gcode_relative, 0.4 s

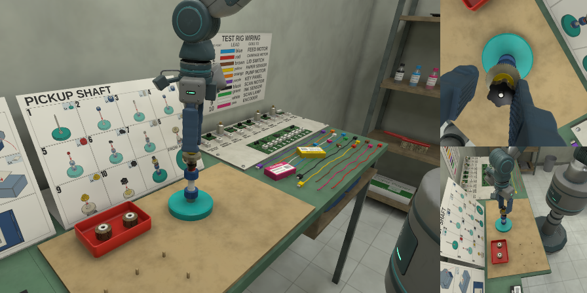R 627 121 982, 1 0 -100, 45 -89 0, 38. Base. Camera 283 630 1248, 43 -80 -41, -87 -50 6

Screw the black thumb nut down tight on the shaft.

G91 G1 X4.3 Y-1.8 Z0.6 A0.0 B0.1 C7.0 S38.1
